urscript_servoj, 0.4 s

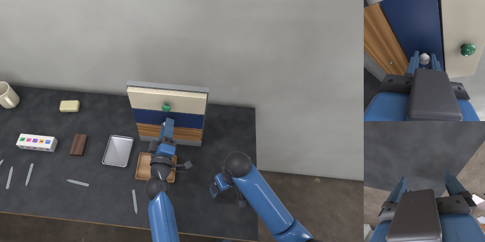R joints -17 7 107 0 -114 17, 450 -101 71, 0 0 -100, 0 -100 0, 94. L joints -12 12 86 68 -20 -1, 694 17 210, 87 -50 -1, -21 -37 91, 29. Torso joints 671. Camera 257 155 1039, 45 -20 -87, -40 -92 0
servoj([-0.3005, 0.1241, 1.8660, -0.0001, -1.9903, 0.3004]) # right
rq_move(0) # right
servoj([-0.2035, 0.2033, 1.4987, 1.1812, -0.3480, -0.0235]) # left
rq_move(177) # left
set_torso([0.671])

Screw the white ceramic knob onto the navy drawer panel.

servoj([-0.3016, 0.1231, 1.8675, -0.0005, -1.9904, 0.3013]) # right
servoj([-0.2030, 0.2009, 1.5017, 1.1999, -0.3459, -0.9225]) # left
rq_move(187) # left
